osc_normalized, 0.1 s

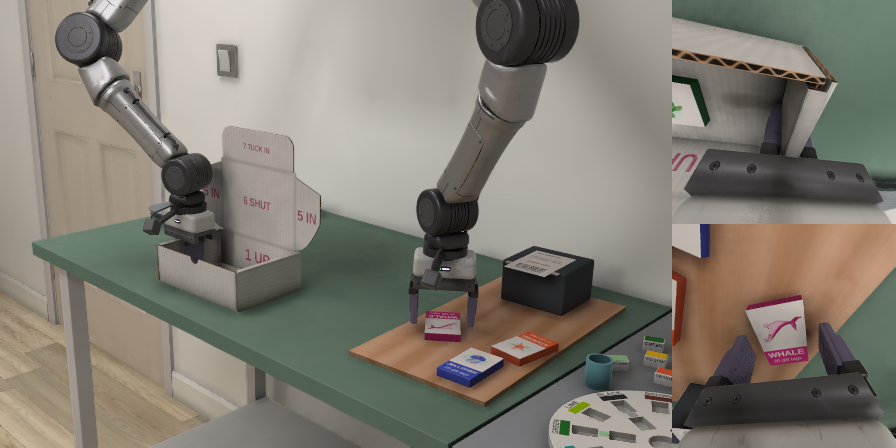R -3 -374 835, 0 0 -100, -59 81 0, 78. L -110 152 823, 0 0 -100, -2 100 0, 9. Base. Camera -997 -1097 1339, 69 67 -28, 70 -72 1

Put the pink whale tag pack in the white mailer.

[0.002, -0.001, -0.027, 0.000, 0.000, 0.000, -0.07, 0.000, 0.000, 0.000, 0.000, 0.000, 0.000, 0.85, 0.000, 0.000, 0.000]
